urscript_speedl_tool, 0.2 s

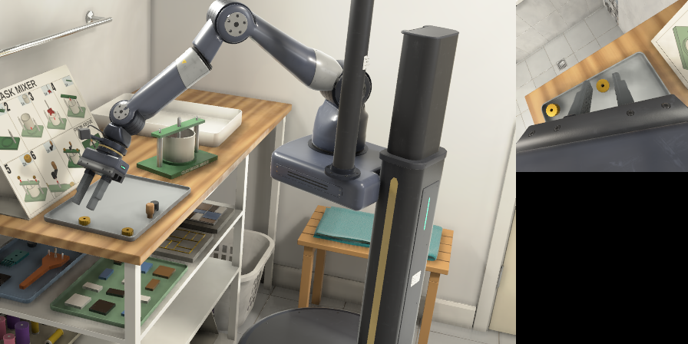R -357 712 1499, -36 77 -53, -83 -1 55, 36. Base. Camera 769, 2 38 93, 100 -7 0

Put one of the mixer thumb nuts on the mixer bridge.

speedl(in_tool([0.014, -0.028, 0.029, 0.00, 0.00, 0.00]), a=5)
rq_move(172)
set_base([0.000, 0.000, 0.00])
